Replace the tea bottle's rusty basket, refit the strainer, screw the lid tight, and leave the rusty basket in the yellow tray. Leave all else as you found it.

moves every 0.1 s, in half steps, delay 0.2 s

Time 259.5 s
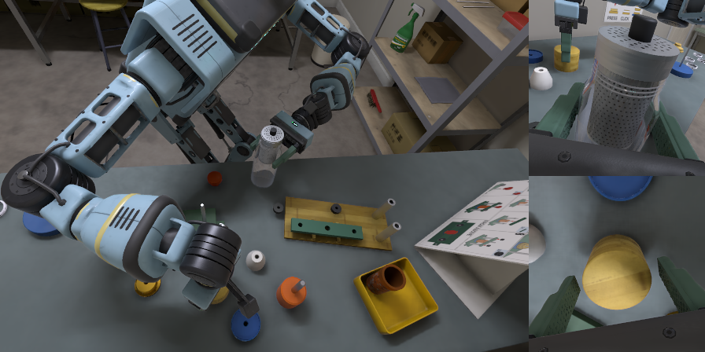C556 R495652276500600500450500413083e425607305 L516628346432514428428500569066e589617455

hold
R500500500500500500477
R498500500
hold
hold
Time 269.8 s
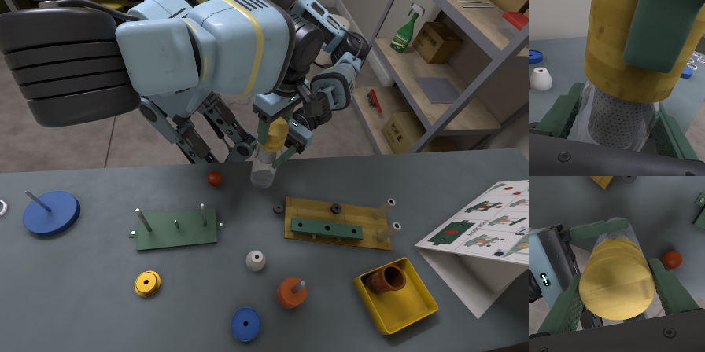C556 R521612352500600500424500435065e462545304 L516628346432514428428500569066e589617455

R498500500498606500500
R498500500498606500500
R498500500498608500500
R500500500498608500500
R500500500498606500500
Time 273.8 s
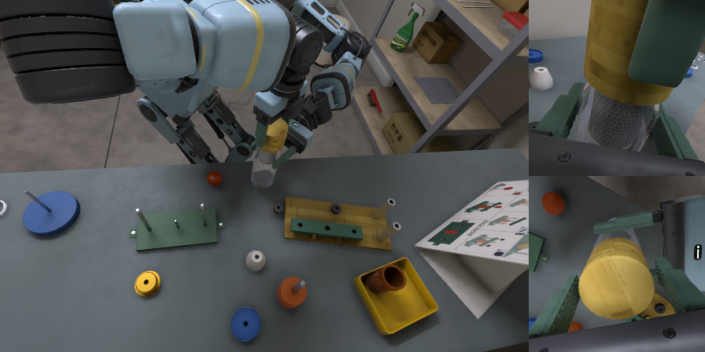C556 R521613352500600500558500581078e461541307 L516628346432514428428500569066e589616455

R500500500500398502500
R500500500500398502500
R500500500502398501500
R500500500502398501500
R500500500500398500500
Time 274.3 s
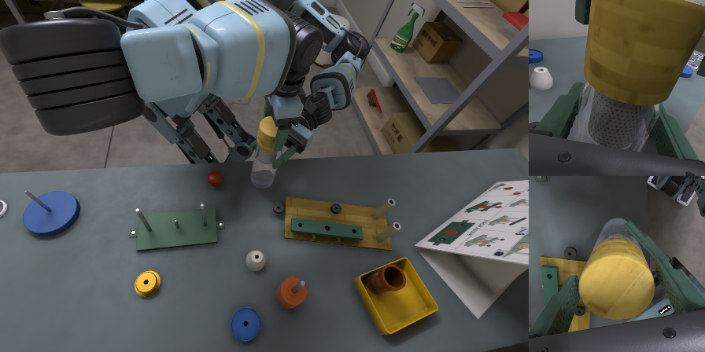C556 R521612352500600500465500594078e463546304 L516628346432514428428500569066e589616455

R502500500500398500500e507522488
R502500500502398501500
R500502500502398501500
R500500500500396502500
R500500500500396502500
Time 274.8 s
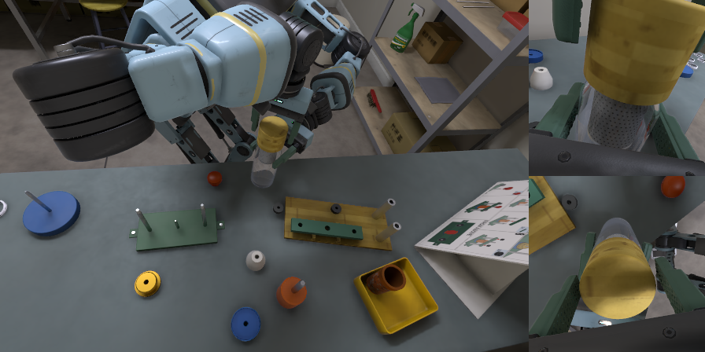C556 R521612352500600500403500524078e464552301 L516628346432514428428500569066e589616455

R500500502502398501500e506518492
R500500502502400501500
R500500500500398500500
R500500500500398500500
R500500500500398502500e506516492
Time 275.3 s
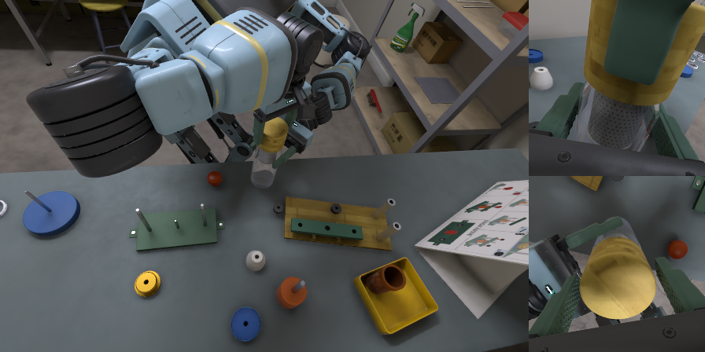C556 R521612352500600500425500433078e466556299 L516628346432514428428500569066e590616455

R500500500502398501500
R500500500502398501500
R500500502500402500500
R500500502500436500500
R500500500500476502500
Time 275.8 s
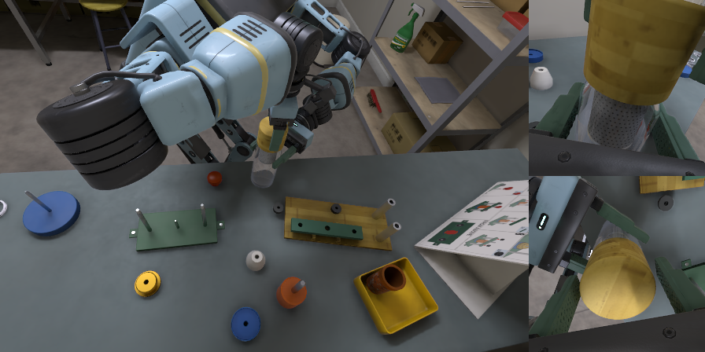C556 R521612352500600500504500400078e467559297 L516628346432514428428500569066e590616455

hold
hold
R498500500500502500479
R498500499500504498500
R500500498500522498500
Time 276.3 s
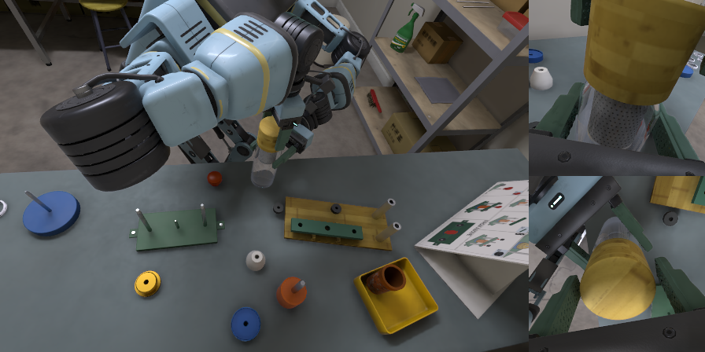C556 R521612352500600500532500405077e467560297 L516628346432514428428500569066e590616455

R500500500500546500500e500500500
R500500500498572500500
R500500500498592499500
R498500500498600499500
R498502499498604499500e497492503
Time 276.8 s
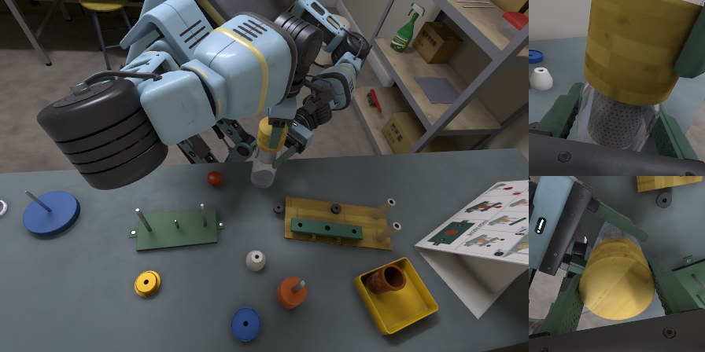C556 R521612352500600500490500401065e467559297 L516628346432514428428500569066e589617455

R500502498498604499500
R500502498498602500500
R500502500498604500500
R498502500498604500500e500488506
R498502500498602500500
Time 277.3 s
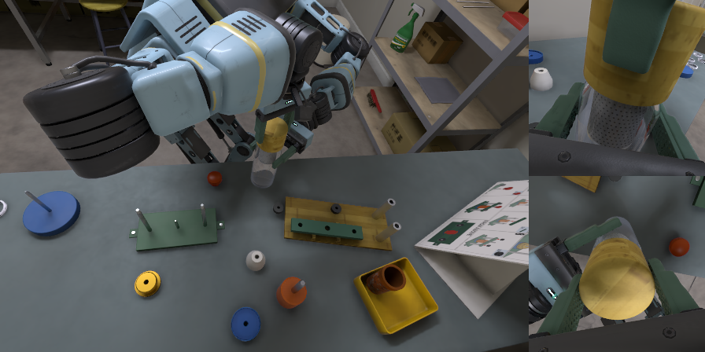C556 R521613351500600501412501453065e465556299 L516628346432514428428500569066e589617455

R500502500498604500500
R500502500496604501500
R500502500496602501500e502484508
R498502499498604500500
R498502499498604500500
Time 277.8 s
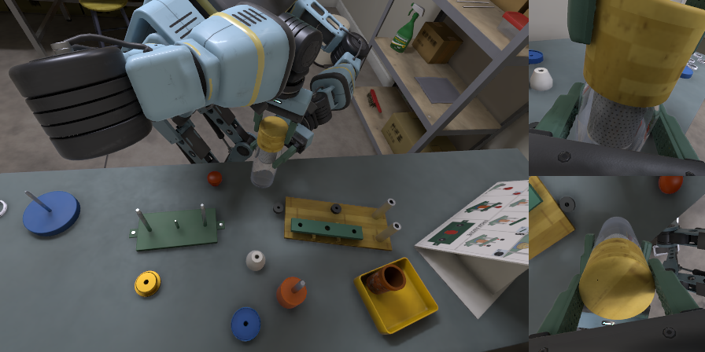C556 R521613352500600500412500548065e464552301 L516628347432514428428500569066e589617455

R500502500498602500500
R500500500498602500500
R500500500498604500500e499480511
R500500498498604500500
R500500498498602500500
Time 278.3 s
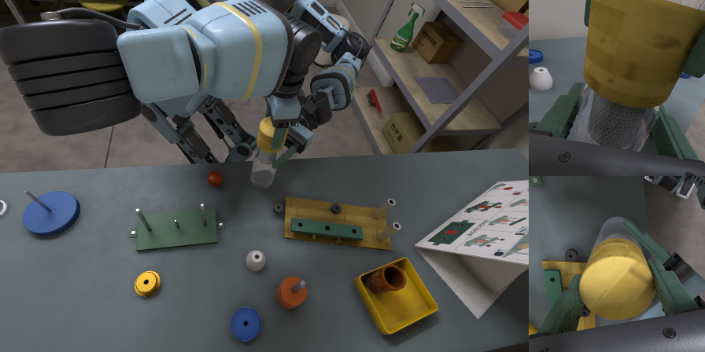C556 R521613352501600500491500600065e462547303 L516628346432514428428500569066e589617455

R500500500498600500500
R500500500498586500500
R500500498500568500500e497488511
R500500498500546502500
R500500498500530502500
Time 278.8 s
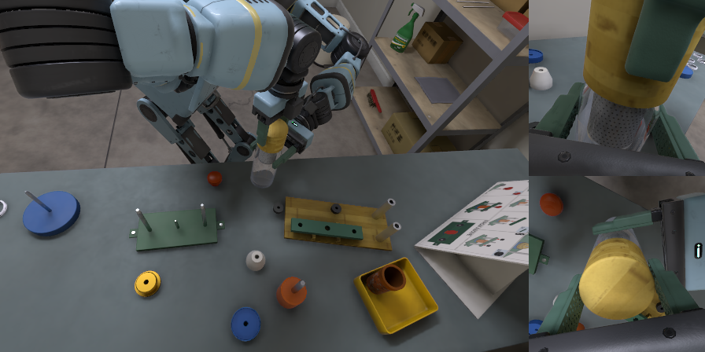C556 R521613352501600500572499569065e460540308 L516628346432514428428499569066e589617455

R500500500499522502500
R500500500498522500500
R500500498500522500500
R500500498500522500500
R500500498500520502500
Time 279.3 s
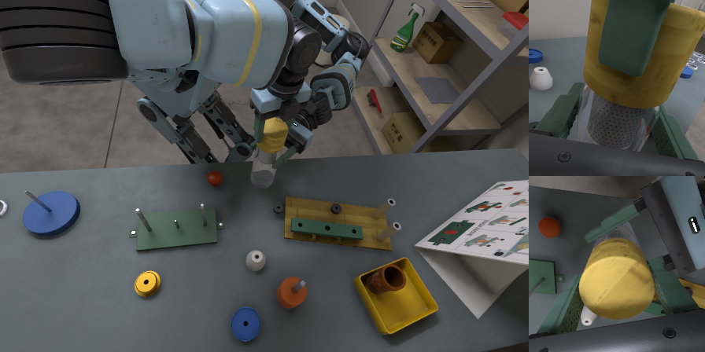C556 R521613352501600500589499546065e460538309 L516628346432514428428499569066e589617455

R500500500499520502500
R500500500498522500500
R500500500500522500500
R500500498500522500500
R500500498500522502500e502498501
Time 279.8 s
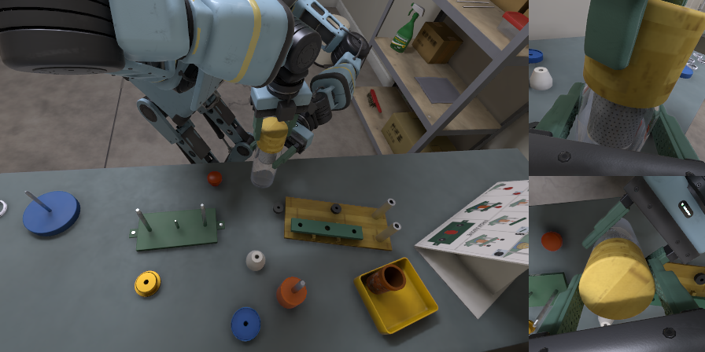C556 R521613352501600500596499527065e459536311 L516628346432514428428500569066e589617455

R500500498499522502500
R500500498498522500500
R500500500500522500500
R500500498500520500500
R500500498500520502500
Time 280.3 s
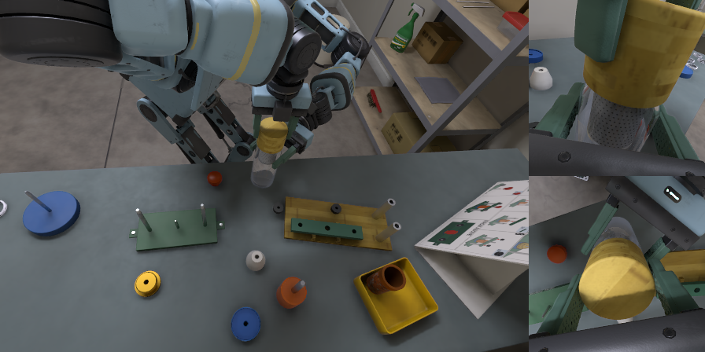C556 R521613352501600500600499507065e459535312 L516628346432514428428499569066e589617455

R500500500499522502500
R500500500498522500500
R500500500500522500500
R500500498500522500500
R500500498500522500500
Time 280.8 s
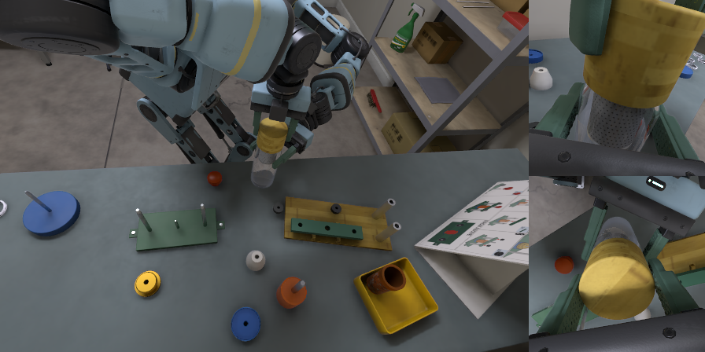C556 R521613352501600500599500485065e459532314 L516628346432514428428500569066e589617455

R500500498498522500500e501496504
R500500498498522500500
R500500498500522500500
R500500498498522500500
R500500500498522500500
